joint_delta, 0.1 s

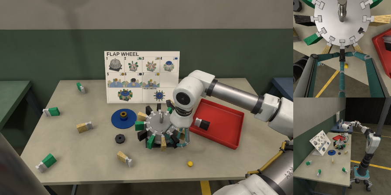R joints 111 67 -101 121 -83 90 -35, 404 -241 88, 0 0 -100, -2 -100 0, 17, tips 0 -15 199, 14 8 199, -12 7 199. Torso joints 296. Base. Camera -1 -86 752, 72 -4 -69, -5 -100 1

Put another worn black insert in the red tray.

R510513511511503499499485t500507497i489493496m512494496
